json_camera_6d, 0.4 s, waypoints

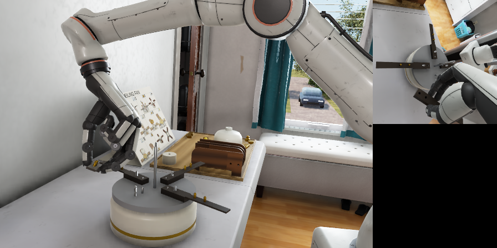R -198 85 743, -36 93 -12, 92 37 14, 20, tips 21 45 177, 34 85 178, 9 86 177, -14 61 80, -31 59 72. Base. Camera 432, 5 -97 -23
{"arm": {"position": [-0.198, 0.085, 0.743], "rotation": [-0.176, 0.056, 0.983, 0.917, 0.373, 0.143], "gripper": 0.020, "thumb": [0.021, 0.045, 0.177], "index": [0.034, 0.085, 0.178], "middle": [0.009, 0.086, 0.177], "ring": [-0.014, 0.061, 0.080], "little": [-0.031, 0.059, 0.072]}, "base": [0.000, 0.000, 0.000]}

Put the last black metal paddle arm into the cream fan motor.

{"arm": {"position": [-0.142, 0.100, 0.724], "rotation": [0.374, -0.038, 0.927, 0.907, 0.222, -0.357], "gripper": 0.005, "thumb": [0.022, 0.058, 0.173], "index": [0.032, 0.078, 0.176], "middle": [0.008, 0.079, 0.175], "ring": [-0.014, 0.061, 0.080], "little": [-0.030, 0.059, 0.072]}, "base": [0.000, 0.000, 0.000]}
